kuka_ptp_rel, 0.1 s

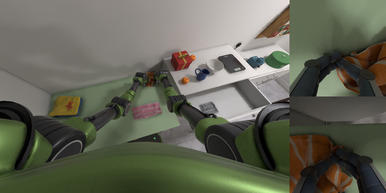R joints -8 32 44 13 -37 160, 696 -124 798, 0 0 -100, -94 -34 0, 0, tips 0 -6 145, 12 5 147, -12 4 147. L joints -20 30 46 11 -38 163, 659 -1 799, 0 0 -100, 87 -50 0, 0, tips 0 6 145, 12 -4 147, -12 -4 147. Torso joints 699. Base. Head 0 64. Camera 96 0 1683, 43 0 -90, 0 -100 0

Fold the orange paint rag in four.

R: PTP_REL {A1 -0.01, A2 -0.66, A3 1.97, A4 -0.36, A5 -1.24, A6 0.46}
R: GRIP(0.5)
L: PTP_REL {A1 0.04, A2 -0.58, A3 1.75, A4 -0.23, A5 -1.13, A6 0.28}
